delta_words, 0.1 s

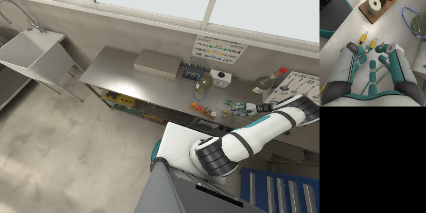R 631 847 331, -63 75 18, 49 20 85, 32, tips 0 -24 147, 23 -8 146, 14 19 147, -14 19 147, -23 -8 146. Base. Camera 909, 0 92 40, 100 0 0

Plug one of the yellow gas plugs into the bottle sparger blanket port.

R left 8 down 6 away 2 ccw 1 tipleft 1 open 1t500500500i500500500m500500500r500500500l500500500 B500500500
